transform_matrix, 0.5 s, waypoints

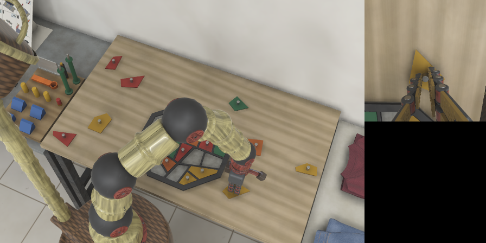R 447 -199 30, 0 0 -100, -96 -26 0, 11. Base. Camera -194 -434 1550, 42 32 -85, 59 -81 -1
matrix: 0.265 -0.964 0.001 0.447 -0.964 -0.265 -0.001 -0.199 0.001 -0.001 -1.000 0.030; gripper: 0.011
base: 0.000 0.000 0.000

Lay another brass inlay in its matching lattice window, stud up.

matrix: 0.188 -0.982 -0.002 0.447 -0.982 -0.188 0.001 -0.194 -0.002 0.002 -1.000 0.058; gripper: 0.000
